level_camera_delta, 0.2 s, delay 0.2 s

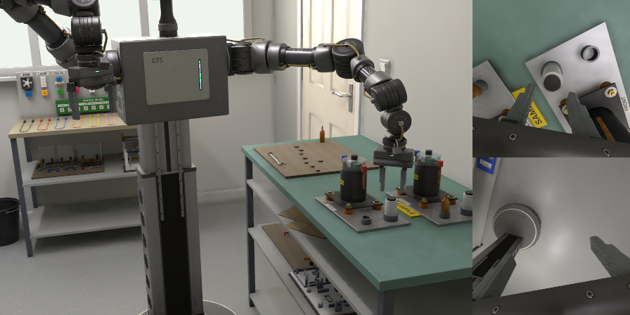R -384 274 1435, 0 100 0, -62 0 -78, 110. L 452 556 1553, 0 100 0, -92 0 40, 46. Base. Camera 666, -1 28 96, 100 3 0

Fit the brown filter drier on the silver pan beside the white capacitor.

R500500501500500500500 L523431569501498501492 B500500500
